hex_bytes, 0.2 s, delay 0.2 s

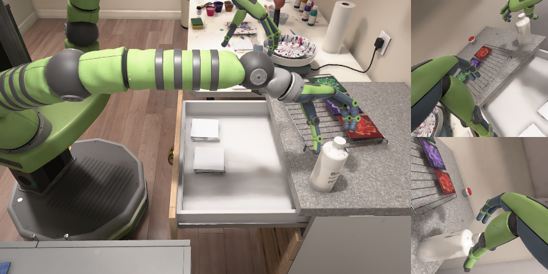R 302 474 504, 50 76 -42, 83 -26 49, 86, tips 15 -12 144, 23 89 144, 6 90 144. L 129 423 829, 0 100 0, -95 0 30, 118, tips 15 27 141, 23 -110 144, 6 -110 144. Camera 766, 1 69 72, 100 -2 0

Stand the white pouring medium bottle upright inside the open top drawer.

8487BB8BA80080080062680281F80B8007D98008007D9800800800800800800800000800800800800800800800800800
